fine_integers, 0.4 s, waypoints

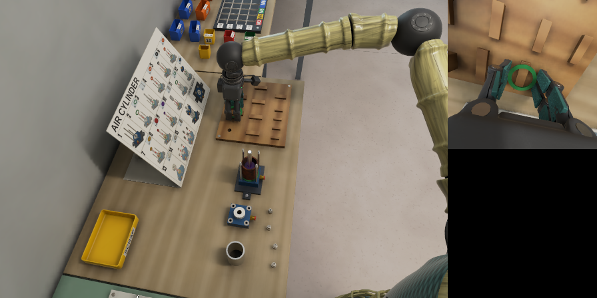R 811 -375 34, 0 0 -100, -34 94 0, 51. Base. Camera 403 276 921, 33 -46 -83, -86 -51 -7
81109,-37477,3414,5368,-30910,-52,5147,0,0,0

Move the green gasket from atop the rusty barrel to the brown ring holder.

81069,-37546,3262,5371,-30933,-65,6560,13,3,1
